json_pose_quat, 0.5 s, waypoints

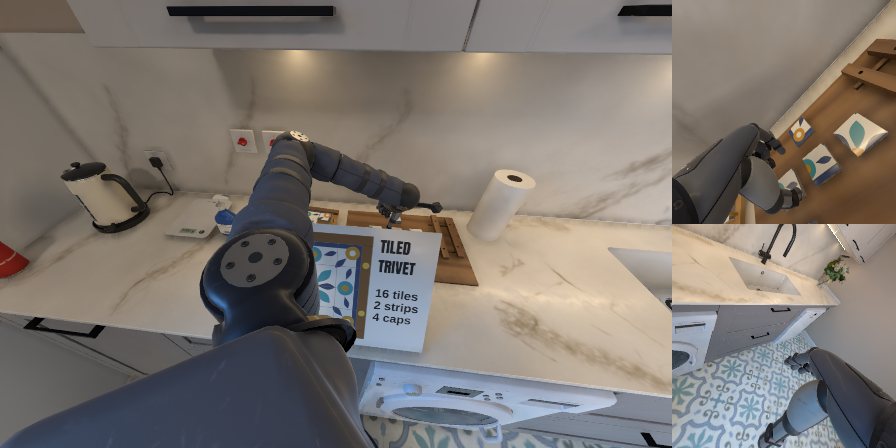R 425 -438 278, 0 0 -100, 100 0 0, 96, tips 15 -12 123, 21 106 124, 4 106 125, -13 107 122, -28 104 102. L 498 545 56, -13 11 -99, -55 -84 -2, 35, tips 15 -13 124, 15 -81 126, 6 -43 74, -10 -40 66, -22 -39 60. Base. Head 66 43. Camera 84 76 604, 30 67 -68, 91 -41 0
{"right": {"position": [0.425, -0.438, 0.278], "rotation": [0.000, 0.707, 0.707, 0.000], "gripper": 0.096, "thumb": [0.015, -0.012, 0.123], "index": [0.021, 0.106, 0.124], "middle": [0.004, 0.106, 0.125], "ring": [-0.013, 0.107, 0.122], "little": [-0.028, 0.104, 0.102]}, "left": {"position": [0.498, 0.545, 0.056], "rotation": [0.035, -0.955, 0.283, 0.076], "gripper": 0.035, "thumb": [0.015, -0.013, 0.124], "index": [0.015, -0.081, 0.126], "middle": [0.006, -0.043, 0.074], "ring": [-0.010, -0.040, 0.066], "little": [-0.022, -0.039, 0.060]}, "base": [0.000, 0.000, 0.000], "head": [1.150, 0.751]}

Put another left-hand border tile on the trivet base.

{"left": {"position": [0.527, 0.519, 0.042], "rotation": [0.029, -0.956, 0.275, 0.099], "gripper": 0.034, "little": [-0.021, -0.039, 0.060]}}
